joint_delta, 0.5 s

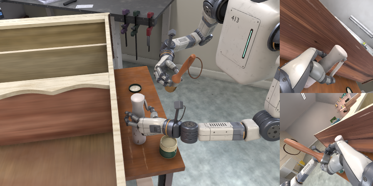R joints -26 34 2 129 99 -44 14, 308 -56 276, -11 97 -21, 99 12 2, 33, tips 15 21 124, 24 70 125, 6 69 125, -10 43 56, -22 41 51. L joints 8 13 -25 87 84 -31 10, 457 -54 166, -1 -97 -25, -100 1 2, 82, tips 15 1 124, 23 -95 127, 6 -97 125, -10 -40 67, -21 -39 60. Torso joints 630. Camera 686 524 772, -29 -72 -63, -92 39 -2

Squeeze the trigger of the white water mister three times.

R500500500500500500500485t503529491i498485496m499486495r500500500l501499501 L500500500501499500501499t500501500i501491498m500510500r500499499l500500500
